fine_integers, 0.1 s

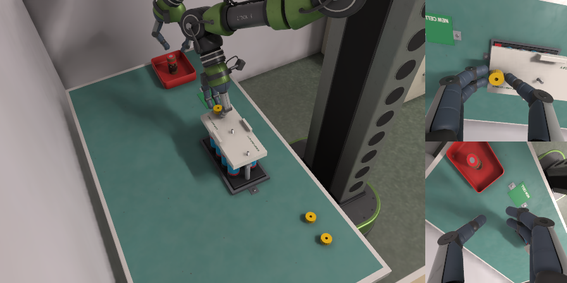R 368 -288 900, 0 0 -100, -85 53 0, 34, tips 0 -26 145, 12 25 147, -12 25 147. L 345 -51 834, 1 -1 -100, -5 100 -1, 28, tips 0 23 145, 12 -22 146, -12 -22 146. Base. Camera 635 618 1557, -24 -60 -76, -90 43 -6
36794,-28758,90015,15183,-27484,10,3384,0,-2585,14547,1151,2493,14702,-1152,2525,14694,34492,-5142,83405,-748,31320,-136,2821,0,2334,14514,1151,-2200,14644,-1152,-2193,14641,0,0,0

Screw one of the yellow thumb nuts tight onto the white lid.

36785,-28740,90018,15182,-27482,16,3366,0,-2610,14553,1151,2483,14708,-1152,2519,14700,34427,-5094,83465,-11635,29157,0,2832,0,2360,14511,1151,-2178,14696,-1152,-2195,14694,8,-12,-4
